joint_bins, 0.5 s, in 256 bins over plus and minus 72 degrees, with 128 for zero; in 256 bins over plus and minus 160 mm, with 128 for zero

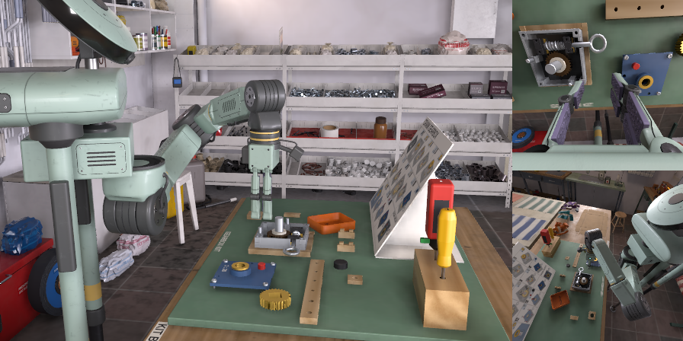R joints -68 107 53 130 51 104 -51, 503 -20 134, -1 -1 -100, -39 -92 1, 44. Torso joints 603. Base. Camera 269 -1188 502, 18 96 -23, 98 -18 -1

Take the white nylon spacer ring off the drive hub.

115 127 139 118 139 127 157 93 128 128 128 128
